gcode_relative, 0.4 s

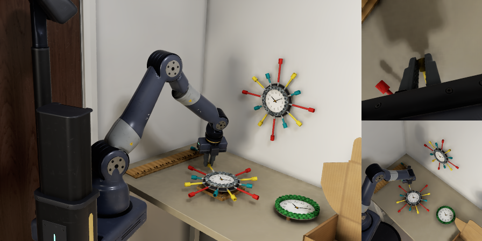R 515 -194 843, 26 20 -95, 61 -79 0, 14. Camera -1163 -767 1607, 88 37 -31, 40 -92 4

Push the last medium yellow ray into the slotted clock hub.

G91 G1 X-7.9 Y-5.6 Z-0.2 A0.0 B0.0 C0.0 S9.3
